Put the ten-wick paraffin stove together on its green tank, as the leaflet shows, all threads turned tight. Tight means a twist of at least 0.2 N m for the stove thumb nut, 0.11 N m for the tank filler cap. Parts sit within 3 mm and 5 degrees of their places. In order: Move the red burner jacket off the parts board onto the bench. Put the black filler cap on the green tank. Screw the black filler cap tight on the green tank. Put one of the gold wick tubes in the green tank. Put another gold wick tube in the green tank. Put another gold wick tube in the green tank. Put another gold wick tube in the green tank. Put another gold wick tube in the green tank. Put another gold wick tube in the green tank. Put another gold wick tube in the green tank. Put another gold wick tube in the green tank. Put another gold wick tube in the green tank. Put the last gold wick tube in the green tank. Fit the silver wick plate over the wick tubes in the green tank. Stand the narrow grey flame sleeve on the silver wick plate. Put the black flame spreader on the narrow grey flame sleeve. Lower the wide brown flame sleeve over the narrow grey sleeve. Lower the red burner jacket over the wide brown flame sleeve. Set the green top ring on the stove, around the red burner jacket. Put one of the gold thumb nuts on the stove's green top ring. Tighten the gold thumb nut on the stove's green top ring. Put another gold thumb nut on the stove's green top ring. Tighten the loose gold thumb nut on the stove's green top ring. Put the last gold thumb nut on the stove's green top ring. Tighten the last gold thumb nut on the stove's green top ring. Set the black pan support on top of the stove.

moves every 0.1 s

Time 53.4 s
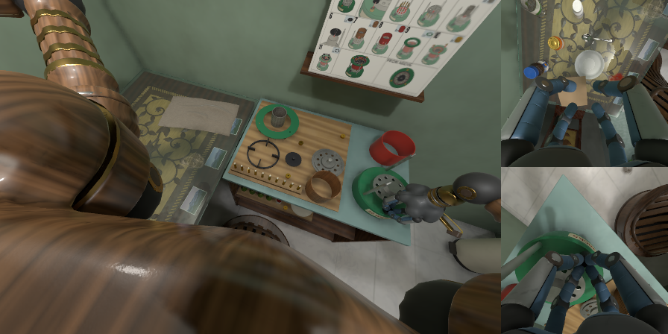C565 R646673282500600500411500546013t500484679i515500678m500516679r485501678e668566186 L328587293500600500576500565050t500535679i535500678m500465678r465500678e397541365

R500505499500551500500r498498501
R500505499500551500500e496523495
R501505498500551500500r498498501
R501505498500551500500
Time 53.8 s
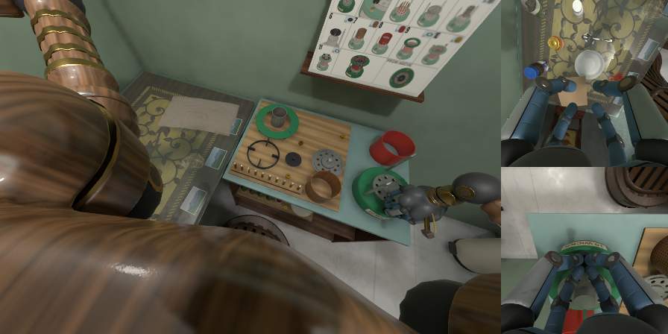C565 R646673282501600500467500595013t500484679i515500678m500516679r484501678e666576183 L328587293500600500576500565050t500535679i535500678m500465678r466500678e398541364

R501505498500551500500i502502502r498497502
R501505498500551501500
R501505498499551501500e492527497
R500505498499551500500e492526498
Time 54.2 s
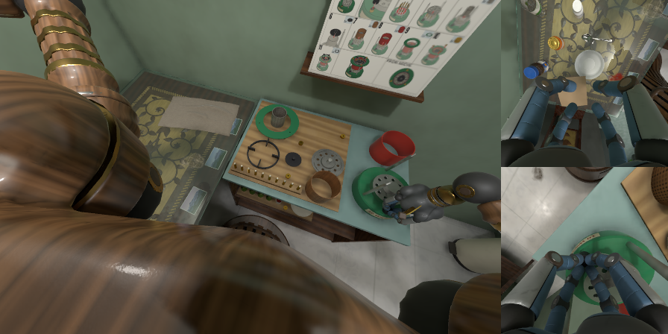C565 R646674282500600500542500591013t500484679i515500679m500516679r485501679e662588180 L328587293500600500576500565050t500535679i535500678m500465678r466500678e397542365

R500505498500551500500i503501501r498496501e489530497
R500505498500551500500e488531496
R500505498500550500500r497496501e488530498
R500502498500536500500
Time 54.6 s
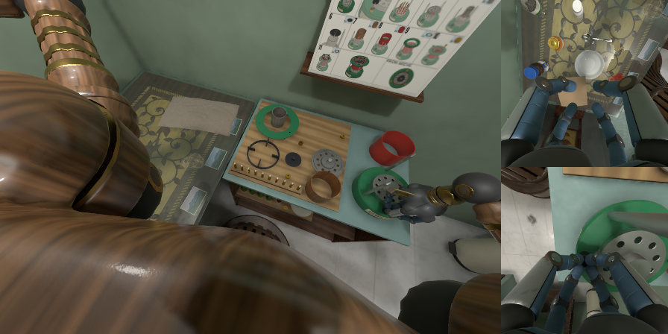C565 R646673282500600500591500541013t500484679i515500678m500516679r485499678e658600178 L327587293500600500576500565050t500535679i535500678m500465678r466500678e397542365

R499499498i503501502m500499499
R500498498499489500500
R500498499500466500500i502500501r499501501
R500498499500454500500i499499499r501502500e511473504
